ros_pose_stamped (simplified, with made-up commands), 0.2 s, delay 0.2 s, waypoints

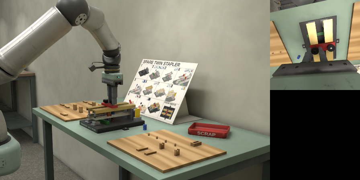R 565 84 115, 0 0 -100, 8 100 0, 25. Base. Camera -117 -1070 373, 56 81 -16, 82 -57 0
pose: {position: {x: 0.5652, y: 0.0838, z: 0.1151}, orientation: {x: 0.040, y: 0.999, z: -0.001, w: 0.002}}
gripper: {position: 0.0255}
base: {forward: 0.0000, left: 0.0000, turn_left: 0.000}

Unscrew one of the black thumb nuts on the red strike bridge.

pose: {position: {x: 0.5644, y: 0.0841, z: 0.1146}, orientation: {x: 0.035, y: 0.999, z: 0.000, w: 0.000}}
gripper: {position: 0.0345}
base: {forward: 0.0000, left: 0.0001, turn_left: 0.000}
